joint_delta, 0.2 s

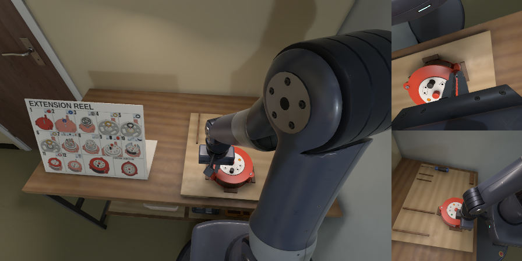R joints -23 23 118 0 39 -158, 338 117 891, 0 0 -100, -1 100 0, 8. Torso joints 491. Base. Camera 16 159 1511, 62 4 -78, 7 -100 0

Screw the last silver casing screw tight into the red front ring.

R499504501500495511492 B500500500
